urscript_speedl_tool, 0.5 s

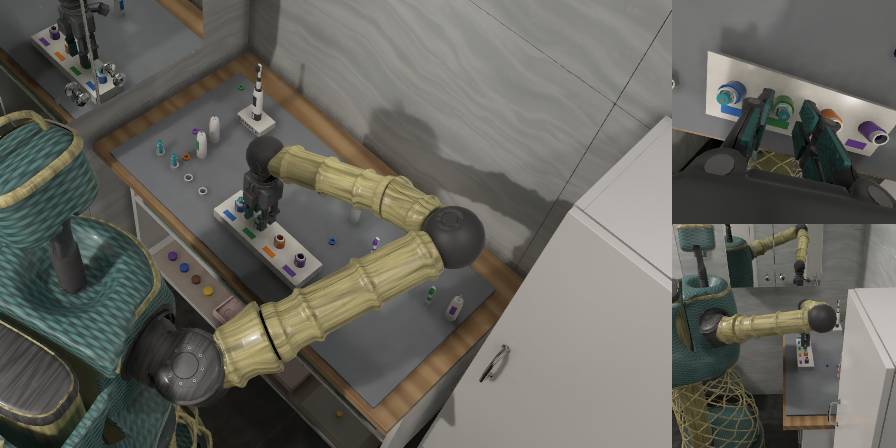R 20 1597 1093, 0 100 1, 72 1 -69, 35. Base. Camera 1688, 10 82 56, 99 -13 0

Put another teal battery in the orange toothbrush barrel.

speedl(in_tool([-0.003, -0.097, -0.074, 0.06, 0.13, -0.15]), a=5)
rq_move(176)
set_base([0.000, 0.000, 0.000])
